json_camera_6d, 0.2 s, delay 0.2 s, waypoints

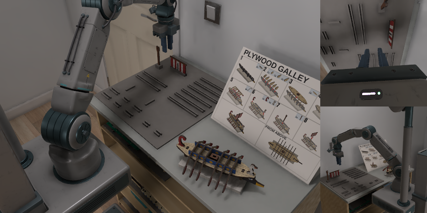R 31 -252 1320, 6 76 65, 73 -47 49, 22. Base. Camera 840, -5 -76 -65
{"arm": {"position": [0.031, -0.252, 1.320], "rotation": [-0.680, -0.442, 0.585, 0.731, -0.473, 0.491], "gripper": 0.022}, "base": [0.000, 0.000, 0.000]}

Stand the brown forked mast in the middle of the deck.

{"arm": {"position": [-0.008, -0.301, 1.397], "rotation": [-0.676, -0.447, 0.586, 0.735, -0.473, 0.486], "gripper": 0.022}, "base": [0.000, 0.000, 0.000]}
